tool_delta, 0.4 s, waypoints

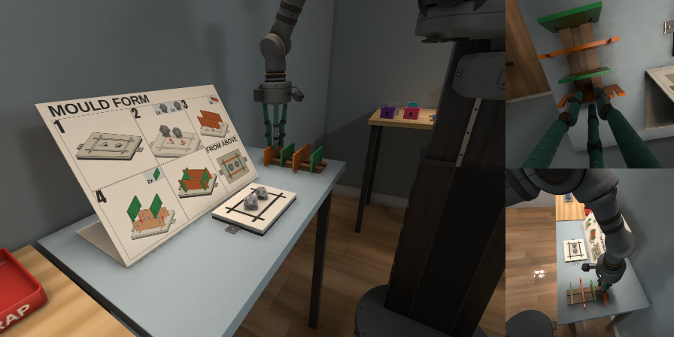R 70 241 796, 0 100 0, -3 0 -100, 29. Camera 307, -1 39 92, 100 3 0

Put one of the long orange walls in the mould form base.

R500500507500500500498
